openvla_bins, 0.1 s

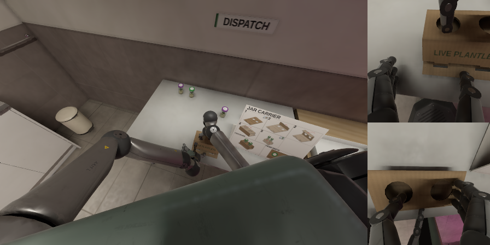R 177 118 830, 16 61 78, 97 5 -24, 98, tips 0 -57 145, 23 59 146, 0 59 147, -23 56 146. L 66 192 825, 11 -12 99, 96 26 -7, 126, tips 0 76 145, 23 -74 147, 0 -74 147, -23 -74 147. Base. Head -16 56. Camera 815, 0 -56 -83

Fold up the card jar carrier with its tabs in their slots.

127 131 126 130 130 128 207 128 127 128 128 128 128 128 128 128 128 128 128 128 128 128 128 128 128 238 128 128 128 128 128 128 128 128 128 128 128 128 128 128 128 128 128
